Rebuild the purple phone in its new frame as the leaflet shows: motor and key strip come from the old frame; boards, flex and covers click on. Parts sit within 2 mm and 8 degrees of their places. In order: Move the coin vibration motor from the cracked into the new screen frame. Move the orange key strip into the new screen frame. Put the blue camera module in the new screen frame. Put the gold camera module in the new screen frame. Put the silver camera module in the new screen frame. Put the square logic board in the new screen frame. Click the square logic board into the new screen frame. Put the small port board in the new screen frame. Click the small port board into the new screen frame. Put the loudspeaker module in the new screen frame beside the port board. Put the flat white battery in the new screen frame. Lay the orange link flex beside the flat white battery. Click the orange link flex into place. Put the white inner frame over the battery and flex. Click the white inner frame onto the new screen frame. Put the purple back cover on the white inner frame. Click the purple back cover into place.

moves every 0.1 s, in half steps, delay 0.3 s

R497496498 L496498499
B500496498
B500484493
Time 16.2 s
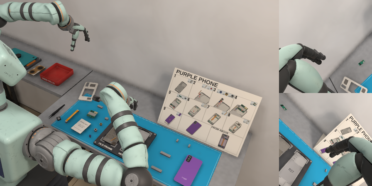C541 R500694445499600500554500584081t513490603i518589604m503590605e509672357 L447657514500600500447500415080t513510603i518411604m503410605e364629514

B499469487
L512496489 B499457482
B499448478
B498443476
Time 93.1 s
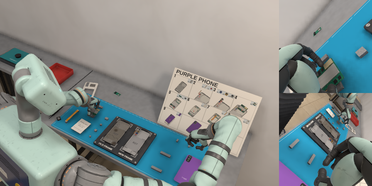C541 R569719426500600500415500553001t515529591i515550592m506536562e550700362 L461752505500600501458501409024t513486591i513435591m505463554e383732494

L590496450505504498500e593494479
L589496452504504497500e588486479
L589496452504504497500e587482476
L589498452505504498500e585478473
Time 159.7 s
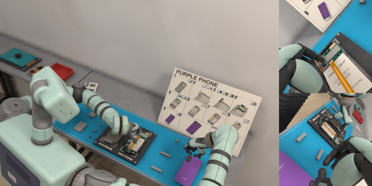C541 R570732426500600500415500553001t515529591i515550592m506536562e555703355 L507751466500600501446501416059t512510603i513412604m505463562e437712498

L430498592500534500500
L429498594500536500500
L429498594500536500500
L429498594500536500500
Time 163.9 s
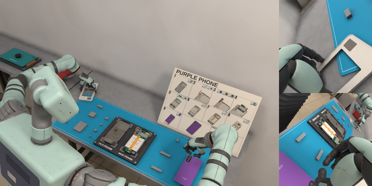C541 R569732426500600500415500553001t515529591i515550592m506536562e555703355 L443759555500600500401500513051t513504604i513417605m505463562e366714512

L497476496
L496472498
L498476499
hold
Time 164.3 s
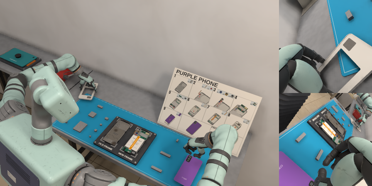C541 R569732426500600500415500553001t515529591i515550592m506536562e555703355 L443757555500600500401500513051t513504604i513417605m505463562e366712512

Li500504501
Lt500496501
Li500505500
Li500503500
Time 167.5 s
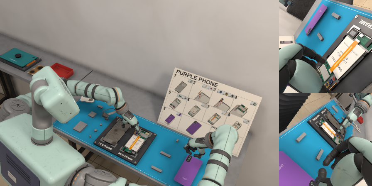C541 R570732426500600500415500553001t515529591i515550592m506536562e555703355 L508748469504599511413498549050t513503604i513418605m505463562e423715507

L502510492
hold
hold
hold
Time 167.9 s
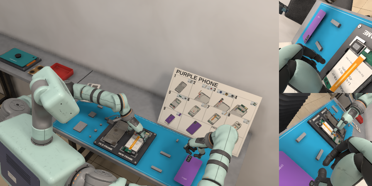C541 R570732426500600500415500553001t515529591i515550592m506536562e555703355 L513750463504599511413498550050t513503604i513418605m505463562e427717504

hold
L486496517t500503500i500497500
L471496537500498500500t500507499i500493499
L455498555497494501500
L444498570497492501500
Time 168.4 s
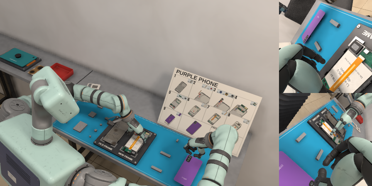C541 R570732426500600500415500553001t515529591i515550592m506536562e555703355 L512750463504599511413498550050t513503604i513418605m505463562e426717505

L439498581497490501500e422506526
L435498583496488500500
L434498585497488501500
L433500587496488503500
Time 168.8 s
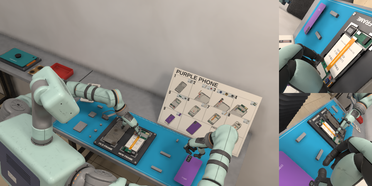C541 R570732426500600500415500553001t515529591i515550592m506536562e555703355 L502750477504599510411499545060t513510603i513411604m505463562e411717511

L435500588496488503500
L435498588497488501500
L433498587497490501500
L434498585497490501500
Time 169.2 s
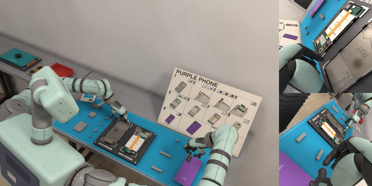C541 R570732426500600500415500553001t515529591i515550592m506536562e555703355 L488751496503600507407500537060t513510603i513411604m505463562e393716515

L434498585497488501500
L433498587497488501500
L435498588497488501500
L436500586496488503500
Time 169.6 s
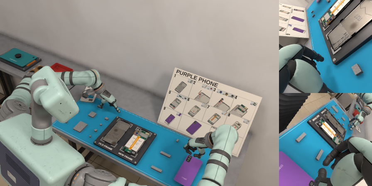C541 R569732426500600500415500553001t515529591i515550592m506536562e555703355 L474751515502600505404500529060t513510603i513411604m505463562e377713515

L434500585496488503500
L435498583497488501500
L440502579499490502500
L447508569499492502500
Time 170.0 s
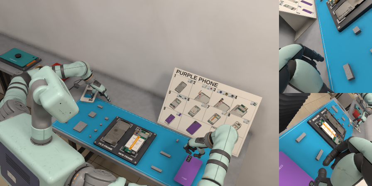C541 R569732426500600500415500553001t515529591i515550592m506536562e555703355 L460751534501600502402500520060t513510603i513411604m505463562e369710513

L463518548500494500500
L479522527500496500500
L490514510
hold
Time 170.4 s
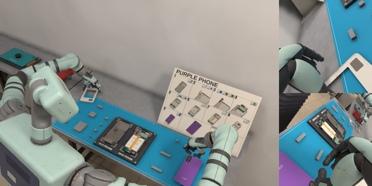C541 R569732426500600500415500553001t515529591i515550592m506536562e555703355 L448753551500600500401500514060t513510603i513411604m505463562e366710512

hold
hold
L500506496500504500500
L503512495500508500500
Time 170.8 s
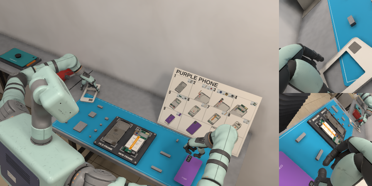C541 R569732426500600500415500553001t515529591i515550592m506536562e555703355 L446756553500600500401500512060t513510603i513411604m505463562e366711512

L502512496
L499510497
hold
hold
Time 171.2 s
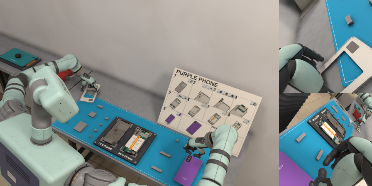C541 R569732426500600500415500553001t515529591i515550592m506536562e555703355 L446758553500600500401500516060t513510603i513411604m505463562e368713512

hold
Lt500496501i500504501
hold
Lt500494501i500504501
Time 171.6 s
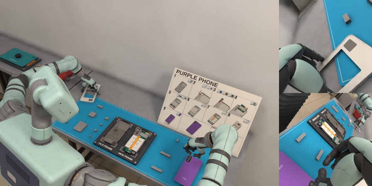C541 R569732426500600500415500553001t515529591i515550592m506536562e555703355 L446759552500600500401500516055t513507604i513415605m505463562e368713512

Lt500496501i500504501
Lt500493502i500508502m500500498
L498498499t500493501m500500497
hold
Lm500500497
Lm500500497
hold
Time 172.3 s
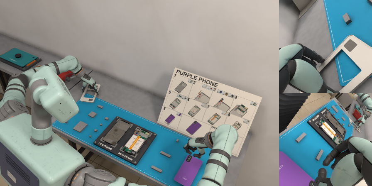C541 R569732426500600500415500553001t515529591i515550592m506536562e555703355 L446759552500600500401500516051t513504605i513417606m505463560e368713512

Lm500500497
L498496499
L498494499
L498488499
L499480497
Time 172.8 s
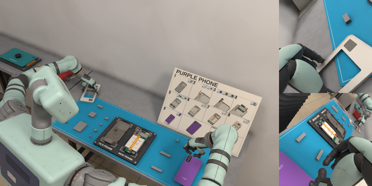C541 R569732426500600500415500553001t515529591i515550592m506536562e555703355 L446759552500600500401500516051t513504605i513417606m505463556e368713512

L499474497
L499472497
L498476499
hold
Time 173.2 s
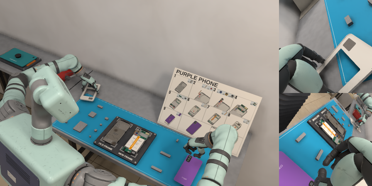C541 R569732426500600500415500553001t515529591i515550592m506536562e555703355 L446756552500600500401500516050t513504605i513417606m505463555e367712512

hold
hold
L500484496
L503472490
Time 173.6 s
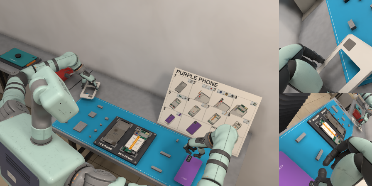C541 R569732426500600500415500553001t515529591i515550592m506536562e555703355 L446753553500600500401500516050t513504605i513417606m505463555e367711513

L514472478502504501500
L525476461503506499500
L538482446501506498500
L548490432501508498500
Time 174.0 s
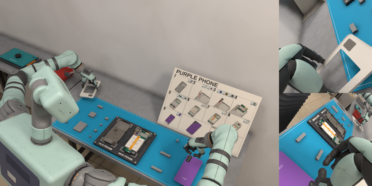C541 R569732426500600500415500553001t515529591i515550592m506536562e555703355 L448749550500600500401500517050t513504605i513417606m505463555e367709513

L555494423503508499500
L558496418503510499500
L559498416503510499500
L559496416501510498500
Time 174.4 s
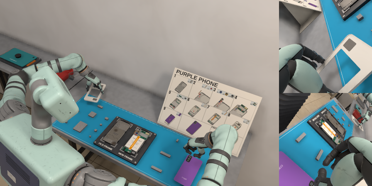C541 R569732426500600500415500553001t515529591i515550592m506536562e555703355 L458747537500600502403500522050t513504605i513417606m505463555e369709514

L559496416501510498500
L559498416503510499500
L558496418503510499500
L558496418501510498500
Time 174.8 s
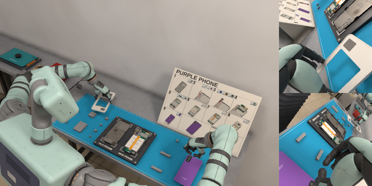C541 R569732426500600500415500553001t515529591i515550592m506536562e555703355 L472748518501600504405500530050t513504605i513417606m505463555e378711515

L559496416501510498500
L559496416503510499500
L558498418503510499500
L558498418503510499500
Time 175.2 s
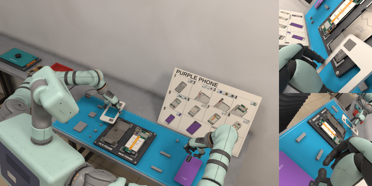C541 R569732426500600500415500553001t515529591i515550592m506536562e555703355 L485747500501600506407499537050t513504605i513417606m505463555e391713515

L556496417501510498500
L555496418501510498500
L551498425504508497500
L546498432504508497500
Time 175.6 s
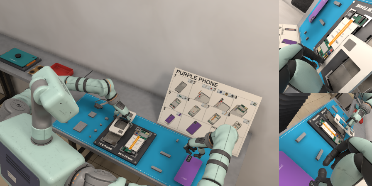C541 R570732426500600500415500553001t515529591i515550592m506536562e555703355 L498747482502600508410498544050t513504605i513417606m505463555e409714513

L537500443501506498500
L529504454
L518508471501502498500
L508512486
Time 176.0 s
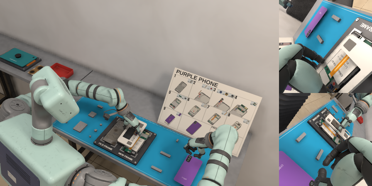C541 R570732426500600500415500553001t515529591i515550592m506536562e555703355 L509748467503600509413498549050t513504605i513417606m505463555e423714507

L501506494
hold
hold
L498502499
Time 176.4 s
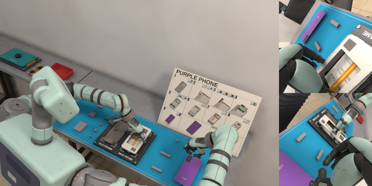C541 R570732426500600500415500553001t515529591i515550592m506536562e555703355 L512750463503599510413498550050t513504605i513417606m505463555e427716504

L497508501497500501500
L497508501
L497508501
L497506501
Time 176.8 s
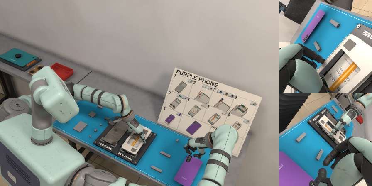C541 R570732426500600500415500553001t515529591i515550592m506536562e555703355 L513752463503600509413498550050t513504605i513417606m505463555e427717504

L496504500
L496502498
L498500499
L496500503
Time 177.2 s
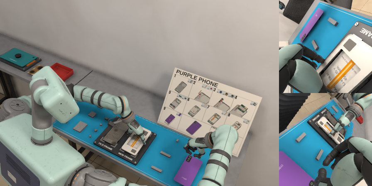C541 R570732426500600500415500553001t515529591i515550592m506536562e555703355 L512754463503600509413498550050t513504605i513417606m505463555e426718504

hold
L496498503497500501500
L496500503494500499500
L497502501493500496500
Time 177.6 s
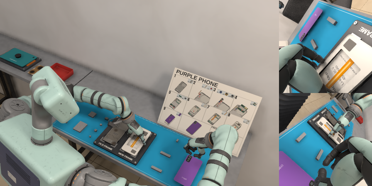C541 R570732426500600500415500553001t515529591i515550592m506536562e555703355 L512754463503600509413498550050t513504605i513417606m505463555e426718504

L497502501493500496500
hold
hold
hold
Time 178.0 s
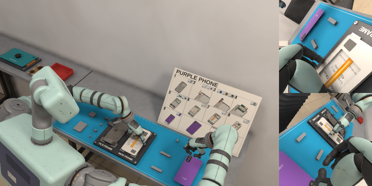C541 R570732426500600500415500553001t515529591i515550592m506536562e555703355 L512755464504600504413502550050t513504605i513418606m505463555e425720504

Lt500497501i500503501
Lt501500500i501500500
Lt500501500i500499500
Lt500502500i500499500
Lt500502500i500497499
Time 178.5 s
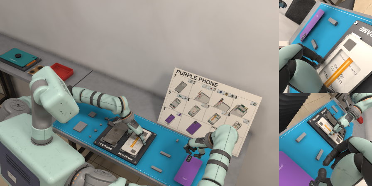C541 R570732426500600500415500553001t515529591i515550592m506536562e555703355 L512755464504600503413502550051t513504605i513417606m505463555e424721504

Lt500502500i500497499
Lt500502499i500497499
hold
Lt500502499i500497499m500500501
Li500497499m500500504
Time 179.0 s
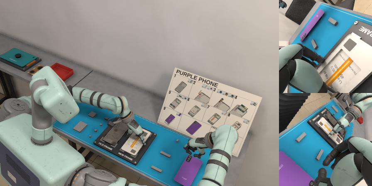C541 R570732426500600500415500553001t515529591i515550592m506536562e555703355 L512755464504600503413502550055t513507604i513416605m505463555e424721504

Lt500502500i500497499m500500505
Lm500500505
hold
Lm500500502
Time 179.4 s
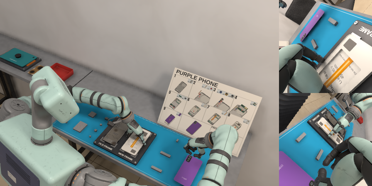C541 R570732426500600500415500553001t515529591i515550592m506536562e555703355 L512755464504600503413502550058t513509603i513414605m505464558e424721504

hold
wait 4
L496492498
L496488498
L497482501
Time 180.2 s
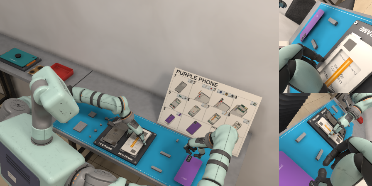C541 R570732426500600500415500553001t515529591i515550592m506536562e555703355 L512755464504600503413502550059t513510603i513413605m505464562e424721504

L497480501
L497484501
L498488499
hold
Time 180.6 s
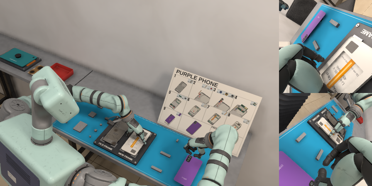C541 R570732426500600500415500553001t515529591i515550592m506536562e555703355 L512753464504600503413502550059t513510603i513413605m505464562e425719505

hold
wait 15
L497498501499500502500t500493501i500503501
L497500501t500488501i500508501
L498500499499500502500t500485501i500512501
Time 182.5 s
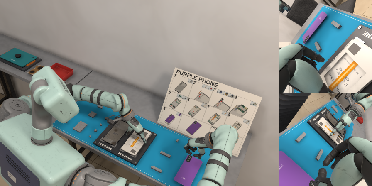C541 R570732426500600500415500553001t515529591i515550592m506536562e555703355 L512751463504600503413502550059t513510603i513413605m505464562e425718505

L498502499498500504500i500511500
L498502499496500503500t500495500i500502499
L498500499496500503500t500497500i500503500
L497500501498500504500t500494500i500503500
